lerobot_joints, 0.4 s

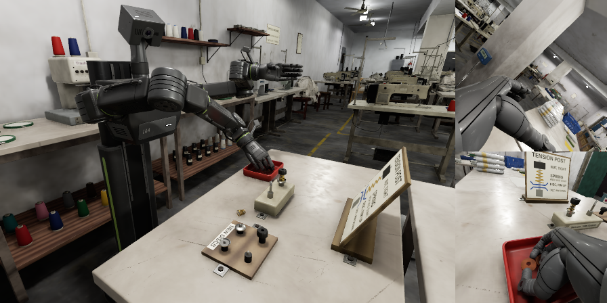R joints 105 -1 -120 92 -126 71 -22, 569 87 6, 35 38 -85, 77 -64 3, 10, tips 14 23 91, 15 54 92, 5 37 55, -8 34 50, -18 34 45. L joints 94 58 -72 128 17 -78 164, 572 191 338, 85 -52 0, -52 -85 -2, 81, tips 13 10 103, 18 -89 104, 3 -90 105, -11 -90 102, -24 -88 86. Torso joints 620. Base. Camera 841 -642 348, -49 80 -34, 85 52 0
{"right_j1.pos": 105.2, "right_j2.pos": -0.8, "right_j3.pos": -120.1, "right_j4.pos": 92.0, "right_j5.pos": -126.0, "right_j6.pos": 71.1, "right_j7.pos": -22.3, "right_grip.pos": 13, "right_thumb_x.pos": 14.4, "right_thumb_y.pos": 22.8, "right_thumb_z.pos": 91.0, "right_index_x.pos": 14.9, "right_index_y.pos": 53.7, "right_index_z.pos": 92.4, "right_middle_x.pos": 5.3, "right_middle_y.pos": 37.4, "right_middle_z.pos": 55.4, "right_ring_x.pos": -8.0, "right_ring_y.pos": 34.3, "right_ring_z.pos": 50.0, "right_little_x.pos": -18.0, "right_little_y.pos": 34.3, "right_little_z.pos": 44.9, "left_j1.pos": 93.8, "left_j2.pos": 57.9, "left_j3.pos": -71.9, "left_j4.pos": 127.5, "left_j5.pos": 17.4, "left_j6.pos": -77.7, "left_j7.pos": 163.7, "left_grip.pos": 100, "left_thumb_x.pos": 12.7, "left_thumb_y.pos": 10.3, "left_thumb_z.pos": 103.3, "left_index_x.pos": 17.7, "left_index_y.pos": -89.0, "left_index_z.pos": 104.3, "left_middle_x.pos": 3.4, "left_middle_y.pos": -89.5, "left_middle_z.pos": 105.3, "left_ring_x.pos": -10.5, "left_ring_y.pos": -90.1, "left_ring_z.pos": 102.1, "left_little_x.pos": -23.6, "left_little_y.pos": -87.9, "left_little_z.pos": 85.7, "t1.pos": 619.5, "forward.pos": 0.0, "left.pos": 0.0, "turn_left.pos": 0.0}

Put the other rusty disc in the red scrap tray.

{"right_j1.pos": 105.1, "right_j2.pos": -1.4, "right_j3.pos": -120.1, "right_j4.pos": 91.7, "right_j5.pos": -125.9, "right_j6.pos": 72.2, "right_j7.pos": -21.4, "right_grip.pos": 13, "right_thumb_x.pos": 14.4, "right_thumb_y.pos": 21.8, "right_thumb_z.pos": 91.0, "right_index_x.pos": 14.9, "right_index_y.pos": 54.8, "right_index_z.pos": 92.4, "right_middle_x.pos": 5.4, "right_middle_y.pos": 36.9, "right_middle_z.pos": 55.8, "right_ring_x.pos": -8.0, "right_ring_y.pos": 34.4, "right_ring_z.pos": 50.0, "right_little_x.pos": -17.8, "right_little_y.pos": 34.4, "right_little_z.pos": 44.8, "left_j1.pos": 93.7, "left_j2.pos": 57.9, "left_j3.pos": -71.9, "left_j4.pos": 127.5, "left_j5.pos": 17.4, "left_j6.pos": -77.7, "left_j7.pos": 163.7, "left_grip.pos": 100, "left_thumb_x.pos": 12.7, "left_thumb_y.pos": 10.3, "left_thumb_z.pos": 103.3, "left_index_x.pos": 17.7, "left_index_y.pos": -89.0, "left_index_z.pos": 104.3, "left_middle_x.pos": 3.4, "left_middle_y.pos": -89.5, "left_middle_z.pos": 105.3, "left_ring_x.pos": -10.5, "left_ring_y.pos": -90.1, "left_ring_z.pos": 102.1, "left_little_x.pos": -23.6, "left_little_y.pos": -87.9, "left_little_z.pos": 85.7, "t1.pos": 619.5, "forward.pos": -0.1, "left.pos": -0.2, "turn_left.pos": 0.0}
